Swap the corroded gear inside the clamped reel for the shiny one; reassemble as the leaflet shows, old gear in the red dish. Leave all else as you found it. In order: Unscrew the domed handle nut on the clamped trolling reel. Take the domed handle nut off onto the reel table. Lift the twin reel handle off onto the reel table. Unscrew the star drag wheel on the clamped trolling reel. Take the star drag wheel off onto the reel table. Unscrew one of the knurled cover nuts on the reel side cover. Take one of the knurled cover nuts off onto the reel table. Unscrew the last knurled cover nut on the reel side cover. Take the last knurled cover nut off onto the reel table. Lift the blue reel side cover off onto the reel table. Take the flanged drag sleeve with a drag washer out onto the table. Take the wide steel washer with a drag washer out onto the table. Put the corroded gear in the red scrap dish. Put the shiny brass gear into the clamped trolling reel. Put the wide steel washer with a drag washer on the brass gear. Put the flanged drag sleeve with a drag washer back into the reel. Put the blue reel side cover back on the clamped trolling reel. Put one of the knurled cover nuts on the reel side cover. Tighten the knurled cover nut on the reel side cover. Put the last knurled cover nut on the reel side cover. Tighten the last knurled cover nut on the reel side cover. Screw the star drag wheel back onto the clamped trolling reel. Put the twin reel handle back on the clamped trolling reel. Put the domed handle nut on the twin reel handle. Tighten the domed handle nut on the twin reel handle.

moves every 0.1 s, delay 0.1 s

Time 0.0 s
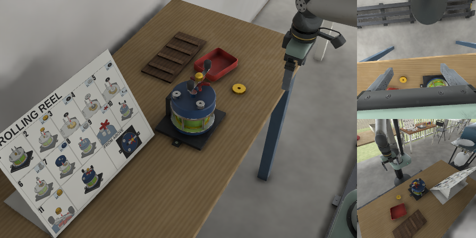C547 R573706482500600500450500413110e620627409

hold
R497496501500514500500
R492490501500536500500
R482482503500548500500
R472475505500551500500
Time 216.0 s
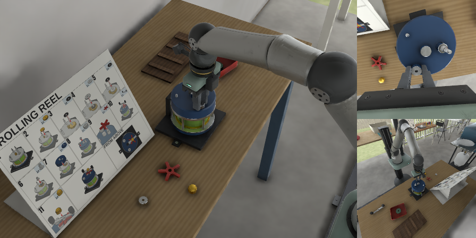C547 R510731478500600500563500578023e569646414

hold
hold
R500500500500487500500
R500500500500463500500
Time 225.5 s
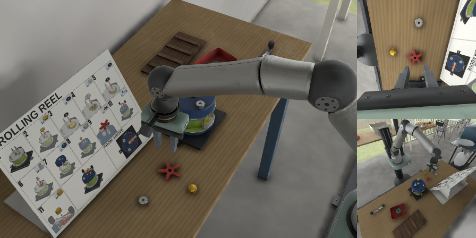C547 R485736439500600500405500531032e565648410

R475538461499447500500
R479534468499447501500
R485525478500447501500
R491515487500451500500
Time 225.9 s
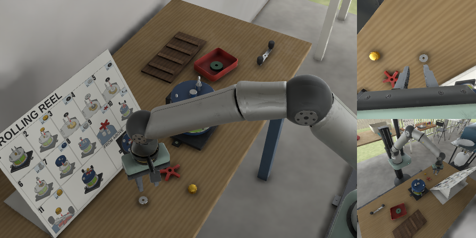C547 R474752421500600500413500451032e556657409

R496507494500470500500
hold
hold
R500500500499500500500
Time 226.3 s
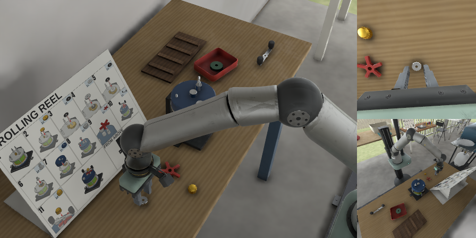C547 R471757418500600500445500417032e553660411

hold
hold
R501506499
R501512499
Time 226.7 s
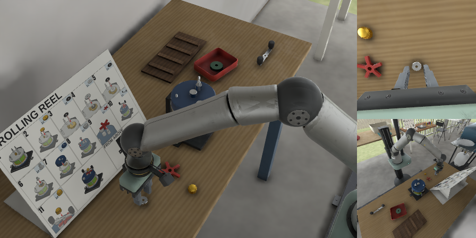C547 R471757418500600500445500417032e553660412

R500513499
R500510500
R500505500
R500502500
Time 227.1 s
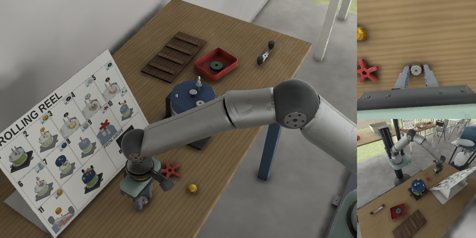C547 R472762418500600500445500417032e552662412

R500500500500500500468
hold
hold
R500500500
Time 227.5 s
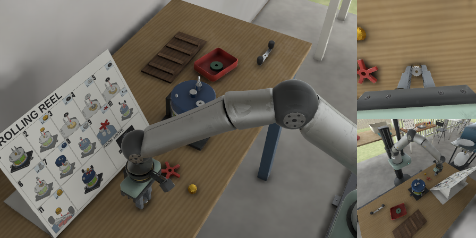C547 R472762418500600500445500417023e552662412

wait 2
R500494500500499500500
R500486501500495500500
R502474507500476500500
R505466515500457500500
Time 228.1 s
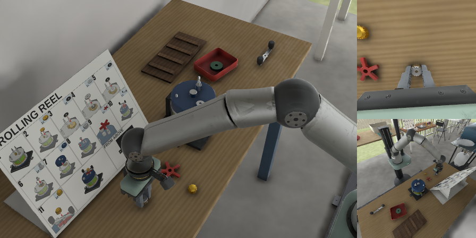C547 R472759418500600500448500415023e553661412

R509462530500450500500
R512462541500449500500
R515461548500448500500
R516462550500448500500
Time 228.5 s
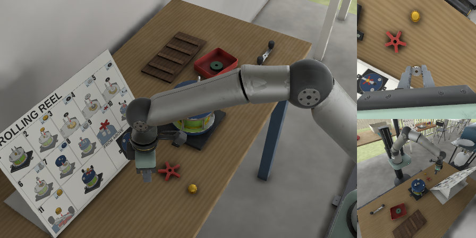C547 R475743430500600500517500401023e561655422

R516467551500448500500
R516474551500448500500
R516484551500448500500
R515492552500448500500
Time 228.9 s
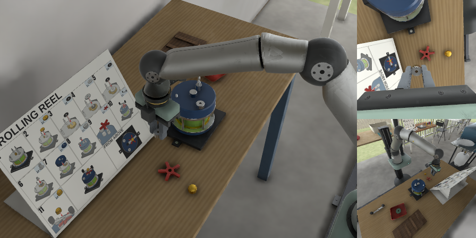C547 R482728453500600500583500444023e569652434

R515498551500448500500
R516500549501448500500
R514500544501448500500
R511500537500448500500
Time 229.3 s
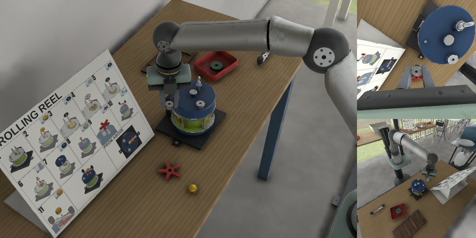C547 R489726475500600500598500520023e574656447

R508500526500448500500
R505500515500451500500
R502500506500470500500
hold
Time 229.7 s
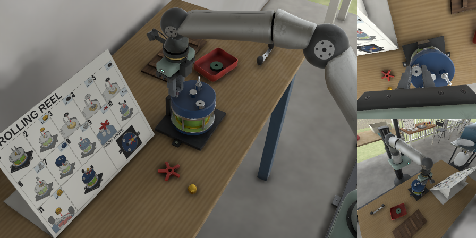C547 R493726488500600500555500584023e577660456

R500500500500499500500
hold
R500501500
R500504500
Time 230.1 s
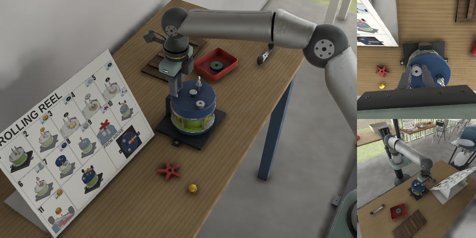C547 R493726488500600500548500588023e578660457

R500509500
R500510500
R500507500
R500504500
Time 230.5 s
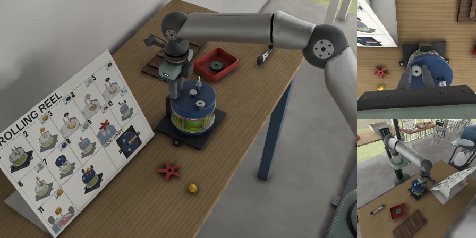C547 R493730488500600500548500588023e578661457

hold
hold
hold
R499501500500524500500
R499501500500549500500
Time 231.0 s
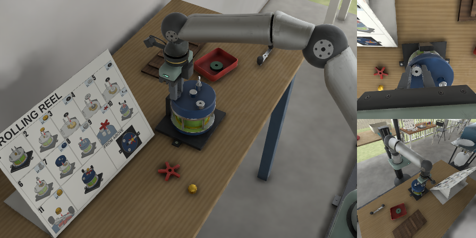C547 R493730488500600500552500585023e577661457

R499501500501557500500
R499501500501558500500
R499501500500559500500
R499501500500559500500
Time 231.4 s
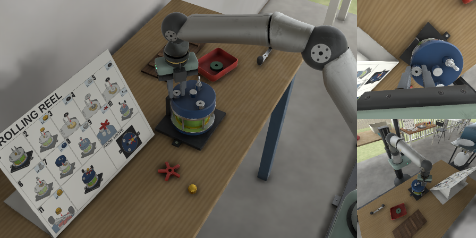C547 R493730488500600500599500515023e576659453

R499501500501558500500
R499500500500558500500
R499500500500558500500
R498500500500559500500
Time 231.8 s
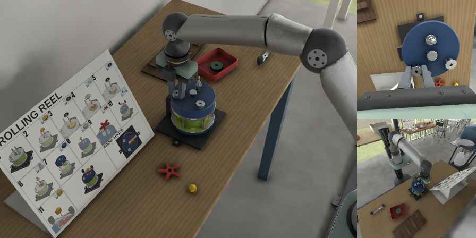C547 R494730488500600500574500432023e573657448

R498500500500559500500
R498500500500558500500
R498500500500558500500
R498500501500559500500
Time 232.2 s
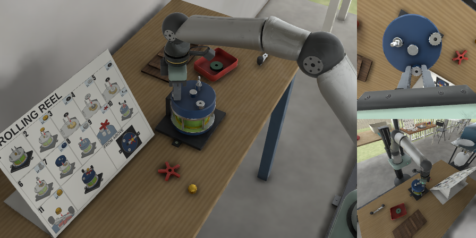C547 R494730488500600500493500400023e571656443

R498500501500559500500
R498500501501558500500e495500493
R498500501501558500500
R498500501501559500500
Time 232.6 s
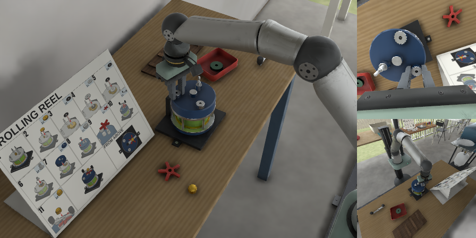C547 R494730488500600500418500443023e568656439

R499500501501558500500
R499500501501558500500
R499500501501559500500
R499500501500558500500
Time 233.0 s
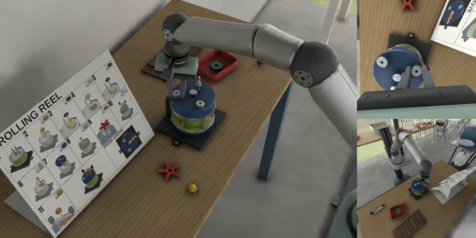C547 R493730488500600500404500528023e565656435

R499500501500558500500
R499500501501558500500
R500500501500558500500
R500500501500558500500
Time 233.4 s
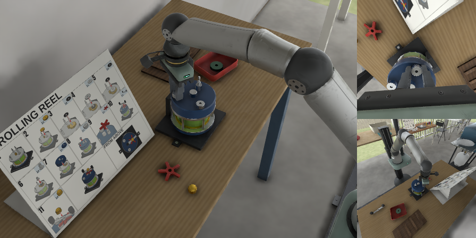C547 R493730488500600500462500592023e562657431

R500500501500558499500
R500500501500556499500
R500500501501544500500
R500500500501530500500
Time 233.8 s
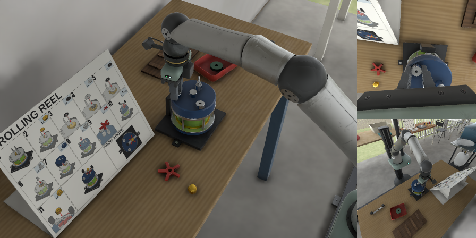C547 R493730488500600500545500590023e558659427

R500499500500516500500
hold
hold
R500500500500500500510
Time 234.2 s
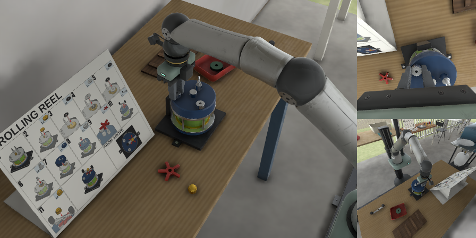C547 R493730488500600500562500578023e558659426

R500500500500500500509
hold
hold
R500500500500496500500
R500500500500475500500
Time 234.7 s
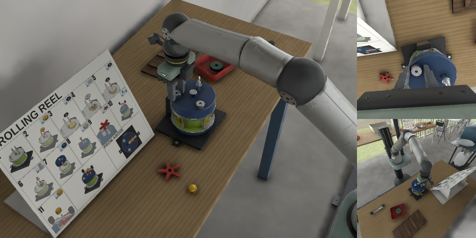C547 R493730488500600500562500578032e558659426

R500500500500453500500
R500500501500444500500
R500499500500443500500
R500499500500443500500
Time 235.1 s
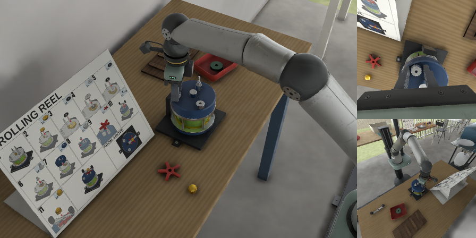C547 R493730488500600500507500600032e560658428

R500500500500442500500
R500501500500442500500
R500500500500442500500
R500499500500442500500
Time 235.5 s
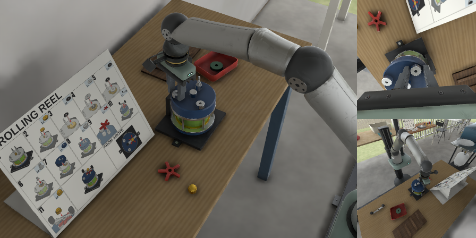C547 R493730488500600500427500568032e563657432

R500500500500443500500
R500500500500443500500
R500500500500442500500
R500500500500442500500
